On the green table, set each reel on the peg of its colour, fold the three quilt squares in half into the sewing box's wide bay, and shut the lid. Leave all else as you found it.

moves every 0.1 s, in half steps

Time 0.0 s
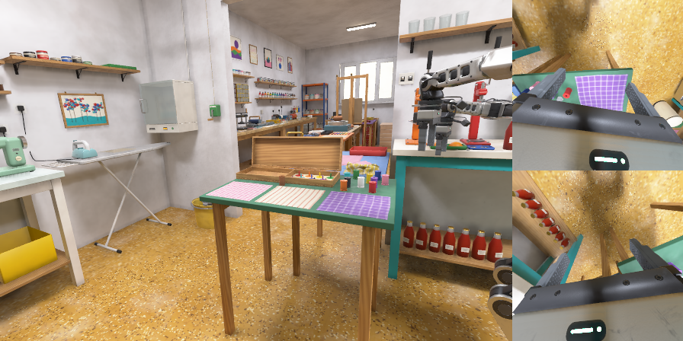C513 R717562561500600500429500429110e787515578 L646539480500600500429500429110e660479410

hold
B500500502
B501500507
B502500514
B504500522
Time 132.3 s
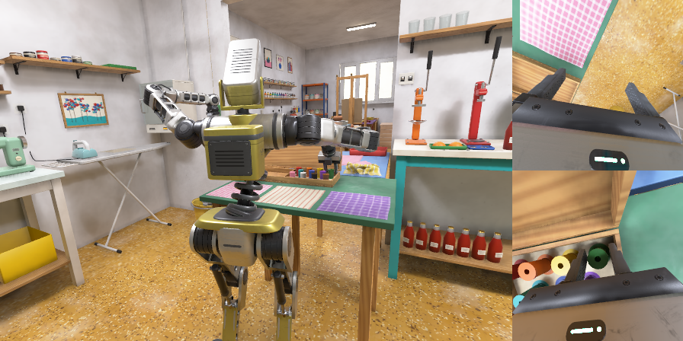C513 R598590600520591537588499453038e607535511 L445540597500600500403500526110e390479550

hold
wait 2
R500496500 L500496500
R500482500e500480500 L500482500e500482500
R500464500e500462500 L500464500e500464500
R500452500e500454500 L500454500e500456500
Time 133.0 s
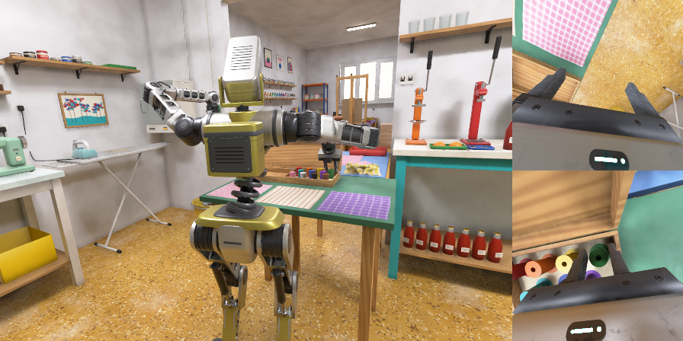C513 R598585601520591537588499453038e607530511 L445535597500600500403500526110e390475550

R500452500e502456499 L500452500e502456499
R500454500e502458499 L500454500e501458497
R500462500e500462500 L500462500e500462500
R500478500e498470501 L500478500e499468503
hold
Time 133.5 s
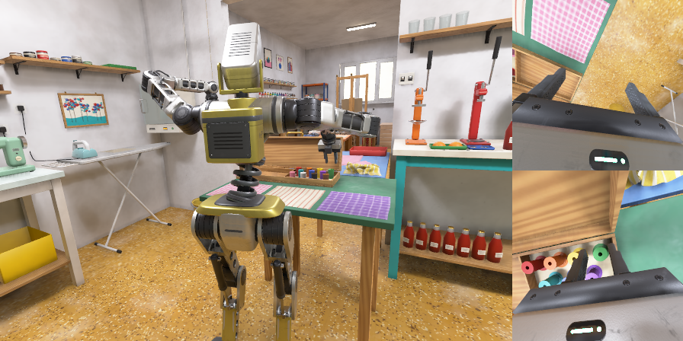C513 R598575600520591537588499453038e607520511 L445525597500600500403500526110e390464550

hold
hold
hold
hold
L498498501
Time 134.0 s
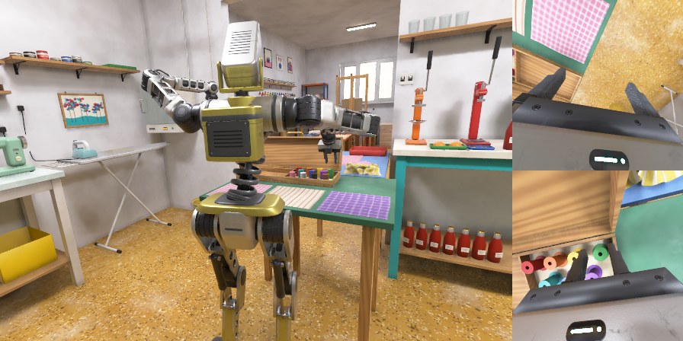C513 R598575600520591537588499453038e607519511 L445525597500600500403500526110e390464550

L492500502
L483500502501500502500
L470500504503500501500e487500487
L460502504504500503500e479502479
L448502503504500503500e474506475
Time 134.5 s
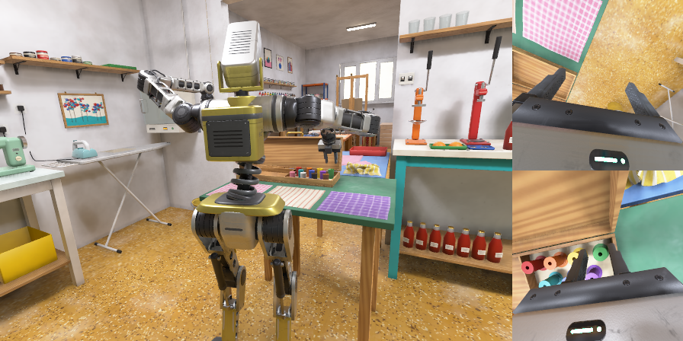C513 R598575600520591537588499453038e607519511 L437525598499600502403498526110e387464548

L438506502504502503500e470508470
L433508500e466512468
L427514496502502504500e464518464
L424520491501504502500e461526461
L427528487500508500500e461532461
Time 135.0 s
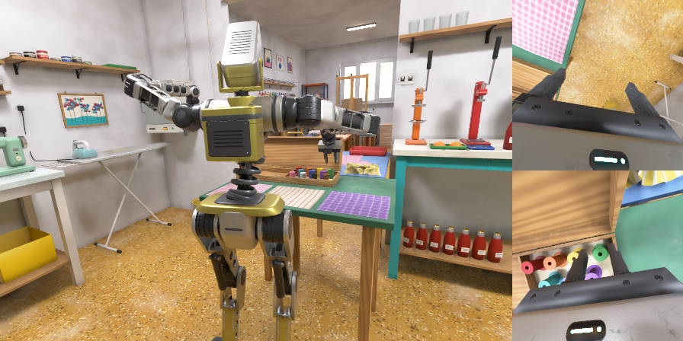C513 R598575600520591537588499453038e607519511 L418529597498600504404497529110e377469538

L431536483497510499500e462538463
L440544478496514497500e463546465
L453552477496518496500e466550468
L465560475496522496500e470560475
L481566476495526494500
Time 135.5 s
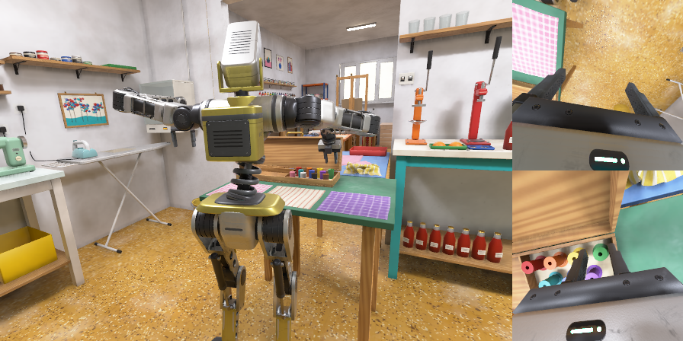C513 R598575600520591537588499453038e607519511 L405541592502600501409501542110e367483529

L499570476494532492500e483566493
L515572477496538491500e488572499
L532570480496542491500e494576510
L548566485496546491500
Re500502500 L559562489497550490500e509568527
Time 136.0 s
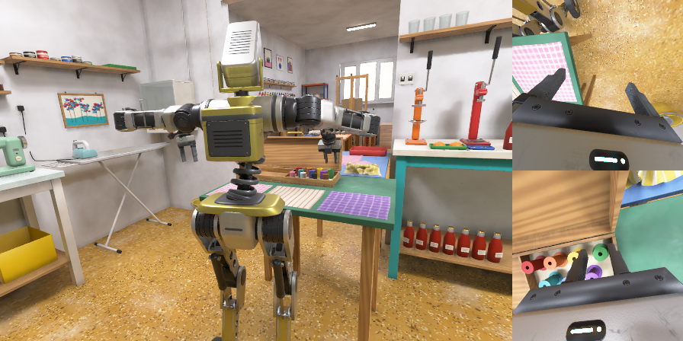C513 R598575600520591537588499453038e607519511 L413562586511599494435512575110e364503530

L568554489500554491500e514554533
L574542492504556494500e522552540
L577536493504556496500e527546545
L575530494505556497500e530536547
L572522496506556499500e530526547
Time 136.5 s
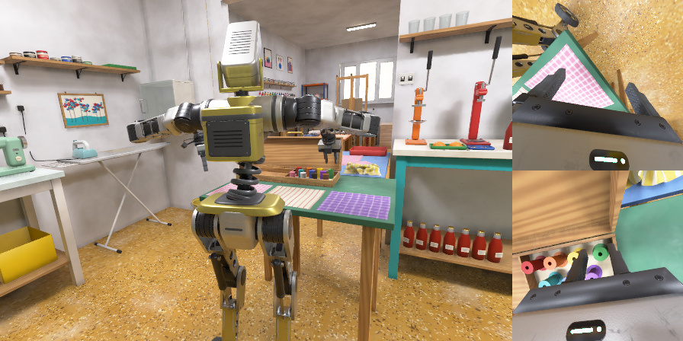C513 R598575600520591537588499453038e607520511 L433572584511599491484511598110e371516541

L566516494507554501500e532516547
L560512495510550502500e533510544
L552508497511546504500e534506541
L546504497509542504500e529502537
L538502499507538505500e528498533
